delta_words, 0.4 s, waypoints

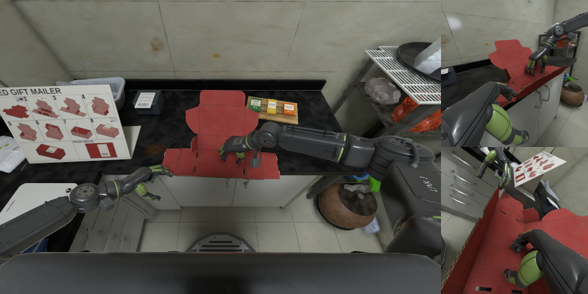R 46 601 357, -2 100 1, -94 -3 33, 42, tips 15 18 124, 24 75 125, 6 75 125, -10 40 66, -21 40 59. L -212 586 235, 62 79 -1, -37 27 -89, 76, tips 15 -2 124, 24 -92 125, 6 -92 125, -10 -40 67, -21 -39 60. Base. Head 0 55. Camera 1412, 0 82 57, 100 0 0

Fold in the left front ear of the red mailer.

R right 1 down 11 near 5 tipleft 1 open 2t504499501i500499500m500500500r500500500l500500500 L right 34 down 15 near 12 cw 1t500500500i500500500m500500500r500500500l499500500
